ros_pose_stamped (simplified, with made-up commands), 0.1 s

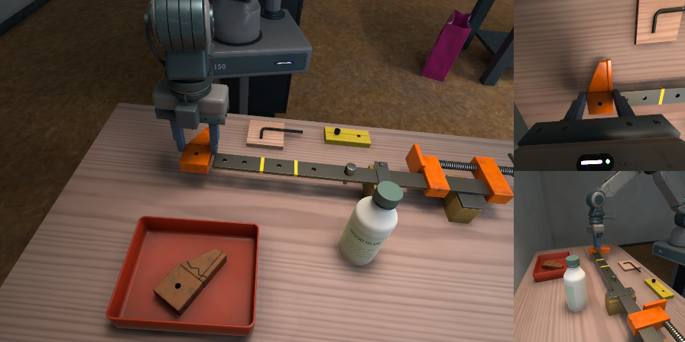R 601 -159 72, 0 0 -100, 29 96 0, 50. Camera 1030 -160 475, -65 18 -74, 20 98 5
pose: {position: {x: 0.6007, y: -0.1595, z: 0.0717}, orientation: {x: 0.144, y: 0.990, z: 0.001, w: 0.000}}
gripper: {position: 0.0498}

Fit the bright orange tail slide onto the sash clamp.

pose: {position: {x: 0.6019, y: -0.1554, z: 0.0715}, orientation: {x: 0.142, y: 0.990, z: -0.002, w: -0.002}}
gripper: {position: 0.0437}
